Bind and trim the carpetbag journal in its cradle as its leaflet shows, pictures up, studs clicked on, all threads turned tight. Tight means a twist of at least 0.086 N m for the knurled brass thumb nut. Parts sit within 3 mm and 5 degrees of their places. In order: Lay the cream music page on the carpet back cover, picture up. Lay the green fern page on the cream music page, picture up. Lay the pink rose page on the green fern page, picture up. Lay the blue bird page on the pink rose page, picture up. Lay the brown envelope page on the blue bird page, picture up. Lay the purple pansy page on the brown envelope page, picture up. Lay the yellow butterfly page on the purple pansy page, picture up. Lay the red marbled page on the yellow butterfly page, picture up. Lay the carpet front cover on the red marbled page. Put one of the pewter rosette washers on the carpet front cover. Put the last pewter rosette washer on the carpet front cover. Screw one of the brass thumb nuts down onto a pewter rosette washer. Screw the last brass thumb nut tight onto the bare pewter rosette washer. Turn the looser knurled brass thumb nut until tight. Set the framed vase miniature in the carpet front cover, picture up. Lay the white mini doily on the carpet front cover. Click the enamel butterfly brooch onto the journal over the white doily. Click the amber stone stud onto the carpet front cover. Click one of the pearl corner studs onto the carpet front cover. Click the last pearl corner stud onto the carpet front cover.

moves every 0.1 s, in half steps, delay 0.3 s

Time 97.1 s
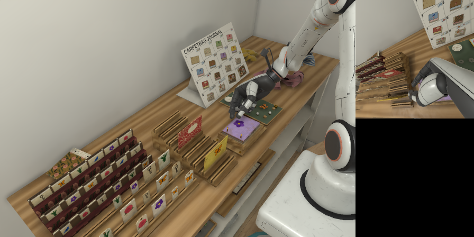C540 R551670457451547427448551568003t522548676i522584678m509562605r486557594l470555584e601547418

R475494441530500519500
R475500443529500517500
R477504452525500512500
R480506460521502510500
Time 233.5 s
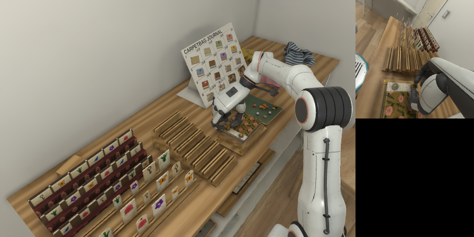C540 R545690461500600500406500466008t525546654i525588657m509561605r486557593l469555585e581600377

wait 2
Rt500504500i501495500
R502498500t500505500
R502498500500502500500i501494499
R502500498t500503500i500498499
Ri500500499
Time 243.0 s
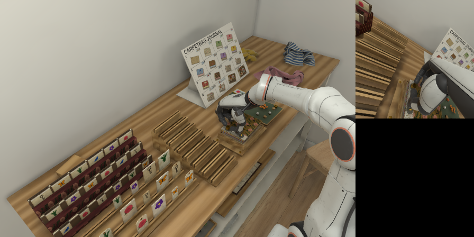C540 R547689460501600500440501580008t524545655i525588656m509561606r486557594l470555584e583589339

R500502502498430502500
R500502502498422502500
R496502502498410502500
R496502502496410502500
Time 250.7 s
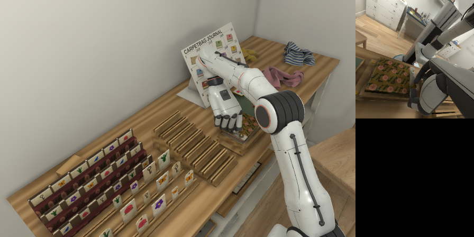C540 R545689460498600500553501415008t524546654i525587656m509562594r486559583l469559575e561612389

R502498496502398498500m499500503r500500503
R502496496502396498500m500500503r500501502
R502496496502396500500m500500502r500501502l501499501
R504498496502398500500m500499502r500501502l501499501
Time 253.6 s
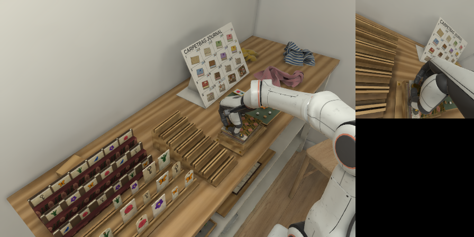C540 R547690460500600500467500594003t525549655i526585657m509562605r486557594l470556585e583589336

R502500500502506500500t501505497i502491497m500499495r500500496l501500496
R500500498500518500500t501507497i502491496r500500496
R500500496498530500500t500507497i501491496m500500495r500500496l501501496
R500498496500536500500t501507497m500500495r500500496l501501496
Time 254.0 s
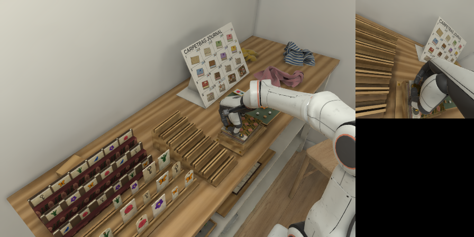C540 R547690460500600500468500595002t525549654i526584657m509562605r486557594l470556584e583589336

R500498496500540500500r500500496
R500498496500542498500m500500496r500501496l500501497
R500498498500542498500i502491495m500500496r500501496l500501497
R500498498500542498500m500500496r499501496l500501497
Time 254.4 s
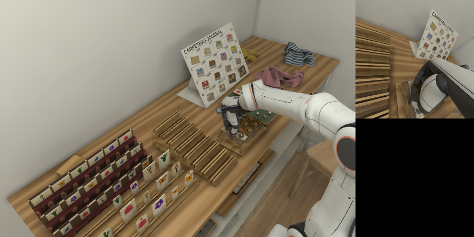C540 R547690460499600499487501599000t525551653i526582656m509562598r486557588l470557579e583589335

R498500496500550498500m500501496r499501496l500501497
R498500496500566498500t500509497i501490496
R498498498500580498500m500502498r500502498l500501498
R498500498500590498500
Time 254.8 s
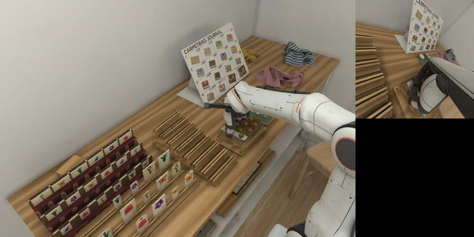C540 R547690459499600499520501598000t525551653i526582656m509561593r486558583l470558575e582589337

R496500498498596498500
R496500498496600498500t501509496i502490495m500501499r499502499
R496500500496600498500
R496500500496600498500
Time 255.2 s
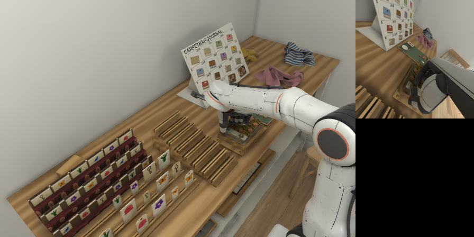C540 R546690459498600501571500571000t525551654i526581657m509563590r486559580l469559573e576591347

R496502500496600500500
R496502502496600500500
R498500502496598500500
R498500502498600500500
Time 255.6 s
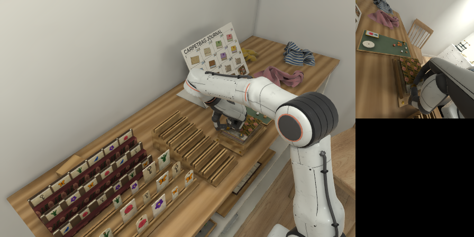C540 R546690459500600501600500503000t524551654i526581657m509564589r485561579l469559572e564598366

R498500502498600502500
R500500502498600502500
R500500504500598502500
R500500504500592504500
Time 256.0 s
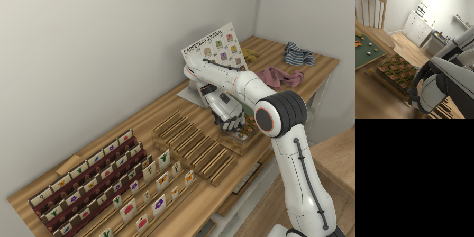C540 R545690459501600501575500433000t524551654i526581657m509564589r485561579l469559572e559609384

R502498502500584504500
R502498502500572504500
R502498502500560504500
R502498502502540504500
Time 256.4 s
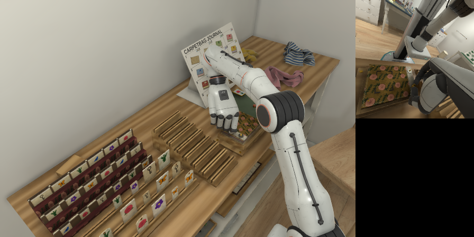C540 R545690460501600500510500401000t524551654i526582657m509564589r485561579l469559572e565615394

hold
hold
Rt503508497
Rt502504499i501495498
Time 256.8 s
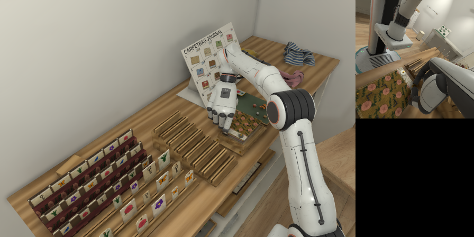C540 R545690460501600499467500406000t523552654i526582657m509564589r485561579l469559572e571613393

Rt500499500i500499500
Ri500501500
Rt500498500i500501500
Rt500498499i500502499
Rt500496500i500503499
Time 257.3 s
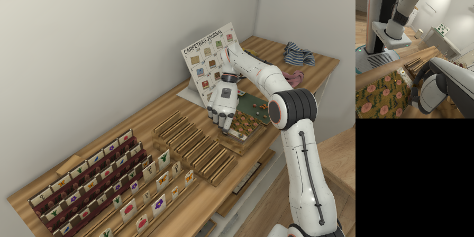C540 R545690460500600500466500406002t523550654i526583658m509564589r485561579l469559572e571613393

R500498498i499505499m500498507r500497504l500499502
Rt501497501i499505499m500499508r500497509l501497508
Ri499502500m500500508r500498506l501498505
Rm500500508r500499504l501498508
Ri500499500m500499507r500500503l501499506
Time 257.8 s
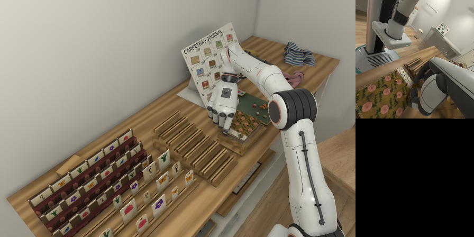C540 R545690461500600500466500406007t523547654i525587657m509564590r485560580l469559573e571613393

Ri500499500m500500503
R500496498m500500503r500500503
R500492498r500500503
R502484498r500500503
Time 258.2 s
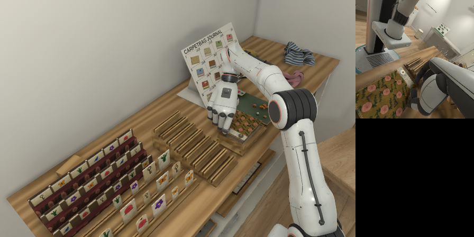C540 R545690461500600500466500406010t524545654i525590657m509562602r486557588l469556582e571613393

R504476500504496502500r500500503
R508472503508486505500
R512468505513476509500
R517472510517466514500
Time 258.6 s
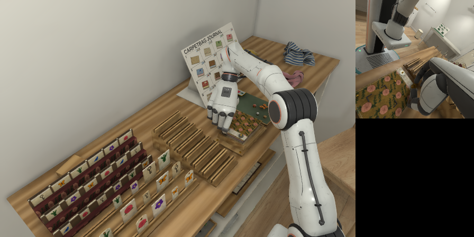C540 R545689460500600500466500406009t524545654i525589657m509562605r486557592l470556584e571613393

R525476514521456516500
R528482519524450518500
R528486521524448518500
R528488521524446518500
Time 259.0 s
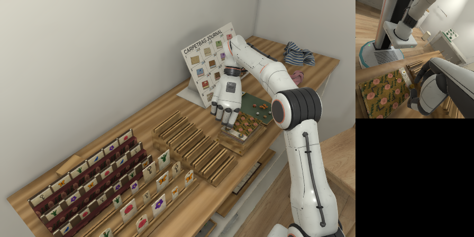C540 R547683463491599509482507402009t524545654i525589657m509562605r486557594l470556584e572610389

R528490523525444516500
R530490523523446514500
R532492523523446514500
R532492525523444514500
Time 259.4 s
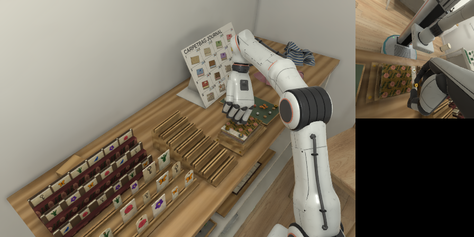C540 R552679468471594519519525405009t524545654i525589657m509562605r486557594l470556584e575605384

R530492525523444512500
R532492525523444510500
R532494525523444510500
R534496525523444508500
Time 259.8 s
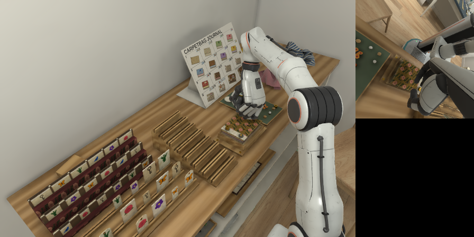C540 R557677474452586518552545427009t524545654i525589657m509562605r486557594l470556584e578603380

R534498525523444508500
R536500526524444506500
R538502526524444504500
R538504526524442504500
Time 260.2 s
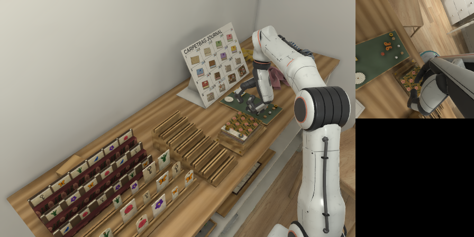C540 R564676479439579507572559464009t524545654i525589657m509562605r486557594l470556584e581601378

R540506526524444504500
R540510526526446502500
R542512526526446500500
R542514524526446499500
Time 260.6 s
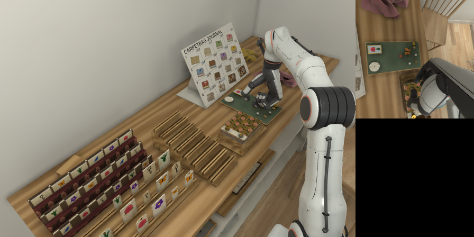C540 R572677484436576491575565509009t524545654i525589657m509562605r486557594l470556584e585601379

R540516524526446499500
R540516524526448497500
R540518522527448495500
R538518520527450495500
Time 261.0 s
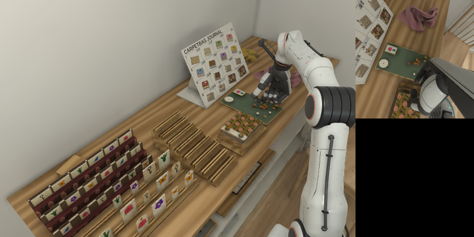C540 R581680489442578477562561550009t524545654i525589657m509562605r486557594l470556584e588603380

R538518520527452495500
R536516520527454493500
R534518517527454493500
R533518515525456492500
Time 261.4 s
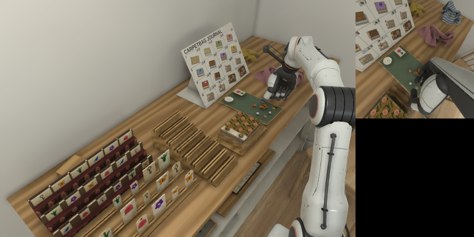C540 R591685494456585470535547581009t524545654i525589657m509562605r486557594l470556584e592604383

R533518515525456490500
R533518517525458490500
R531518515525460490500
R531518513525460488500
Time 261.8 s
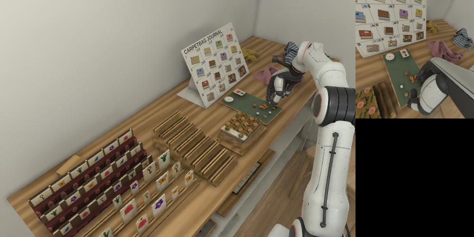C540 R600689499472592473505529596009t524545654i525589657m509562605r486557594l470556584e596606384

R531518513525462486500
R527518511523466488500
R523516508519470490500
R517510508515478493500
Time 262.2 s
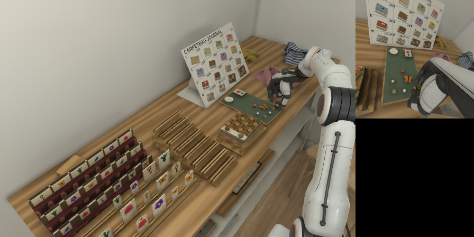C540 R608693503488598484474512596009t524545654i525589657m509562605r486557594l470556584e599607385

R512506505511486495500
R506502501506492497500
hold
hold
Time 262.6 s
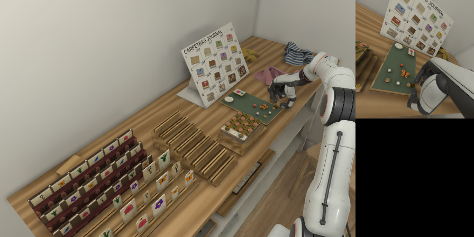C540 R614697506498600497454502589009t524545654i525589657m509562605r486557594l470556584e601608386

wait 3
R498498500
hold
R498498498
hold
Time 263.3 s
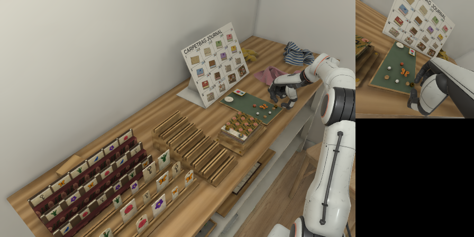C540 R615698507500600500451500587009t524545654i525589657m509562605r486557594l470556584e602608386

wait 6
R496504504
R493510507
R493516511
R493518513
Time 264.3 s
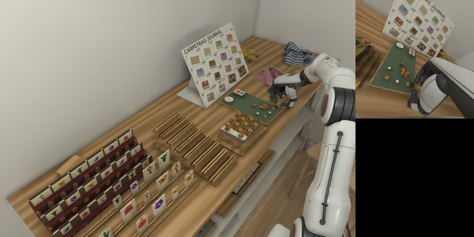C540 R614698507500600500451500587009t524545654i525589657m509562605r486557594l470556584e602608386

R495520510
R498516502
R500510498
R498506498
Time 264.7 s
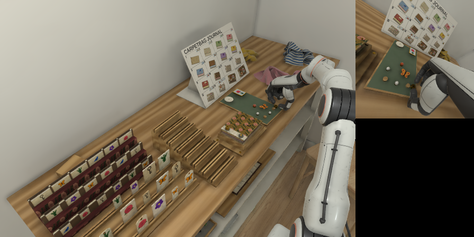C540 R613702510500600499451501587009t524545654i525589657m509562605r486557594l470556584e602611389

hold
R500500498
hold
hold
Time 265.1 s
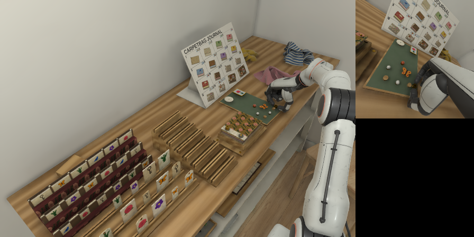C540 R613704510500600500451500587009t524545654i525589657m509562605r486557594l470556584e602611390

hold
Rt500502500i500497500
Rt500504500i500495500
Rt500504500
Rt500503500i500495500
Rt500502500i500495500
Rt500502500i501495500
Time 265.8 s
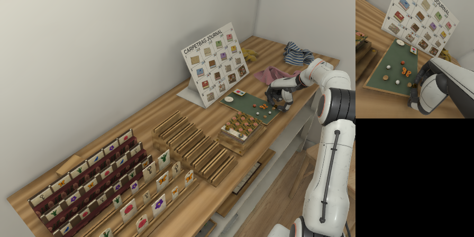C540 R613704510500600500451500587005t524548654i525586657m509562605r486557594l470556584e602611390

Rt500499500i500499499
Rt501501499i501498498m500500499r500500498l500500499
Rt501503498i501496497m500500495r500500496l501500496
Rt501505498i501495498r500500496
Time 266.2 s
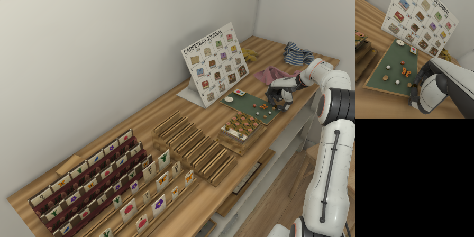C540 R613704510500600500451500587002t524550655i526583657m509562605r486557594l470556584e602611390

R498496500m500500495r500500496l501501496
R498492500t500505498m500500496r500500496l501501496
R500488498i500495498m500500496r500501496
R500480498t500505498m500500496r500501496l500501497
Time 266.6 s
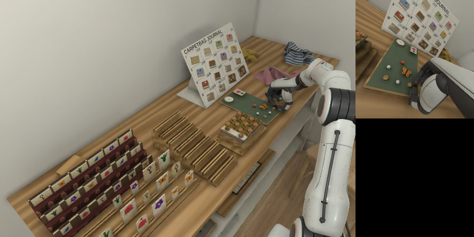C540 R613705510500600500451500587001t525550654i526582656m509562600r486557590l470556581e602611390

R500476498t501505498i501495498m500500496r500501496l500501497
R498480498m500500496r500501496l500501497
R498486498m500500496r500501496l500501497
hold
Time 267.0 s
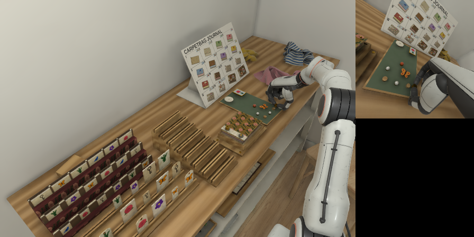C540 R613702510500600500451500587001t524550654i526581656m509562595r486558585l470557576e602611389

Rm500501497r499502498l500501498
R500498498
hold
Rm500501500r500502499
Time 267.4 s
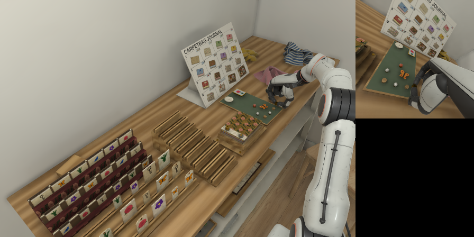C540 R613700510500600500451500587001t525550654i526581656m509563590r486559581l469559573e601610389

hold
R496496496500498500500
R493492493500494500500
R485488485500488500500
R474480475500480498500
R461472462500470498500
R449466449498460498500
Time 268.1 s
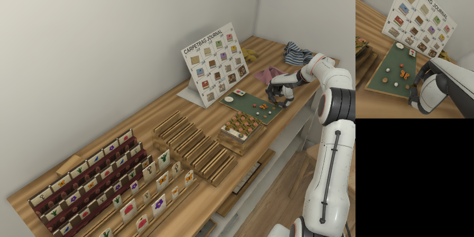C540 R612699509500600500449500586002t525550654i526581656m509564589r486561579l469559572e601610388

R438462438496452498500
R428458429496444498500
R425458424498440500500
R425462422496440502500
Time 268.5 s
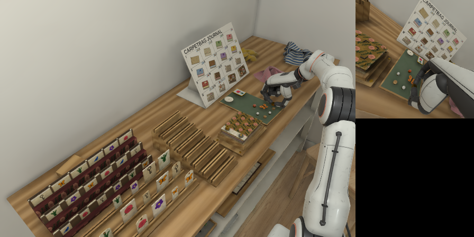C540 R604694502502600501431501573002t525550654i526581656m509564589r486561579l469559572e599607385

R423468422496440502500
R425474422496440502500
R425482420494438501500
R425490420494438503500
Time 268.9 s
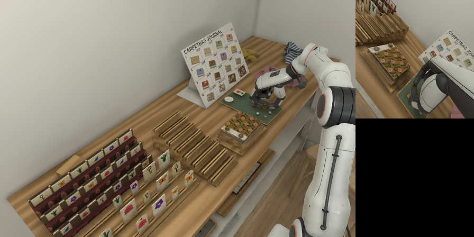C540 R588685486504600502407503537002t525550654i526581656m509564589r486561579l469559572e594602379

R429500425492440503500
R431508427492440501500
R440514434494446501500
R451516445494454503500
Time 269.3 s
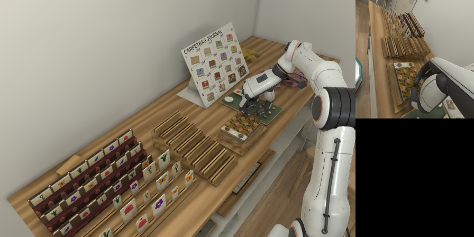C540 R572681470502600504400503492002t525550654i526581656m509564589r486561579l469559572e589599374

R466514461494464501500
R478514474494476501500
R489510487494488501500
hold
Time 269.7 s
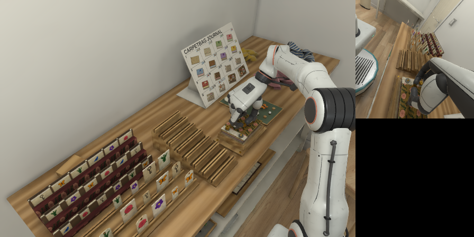C540 R559684456500600503412502453002t525550654i526581656m509564589r486561579l469559572e584598373

R498500498498500500500
hold
hold
hold
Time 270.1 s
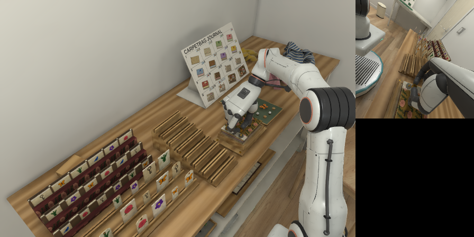C540 R556686453500600500418500443002t525550654i526581656m509564589r486561579l469559572e582599375

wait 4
R503500494
R505500490
R505500488
R505502486
